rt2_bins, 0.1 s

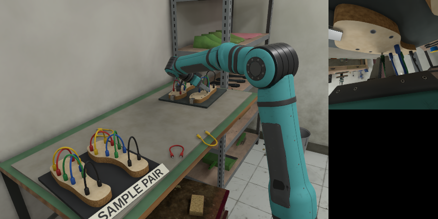R 603 -441 67, -46 -62 -64, 81 -59 0, 11. Camera 47 670 490, 56 -73 -39, -81 -58 -6

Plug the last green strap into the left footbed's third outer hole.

0 128 128 128 128 128 128 234
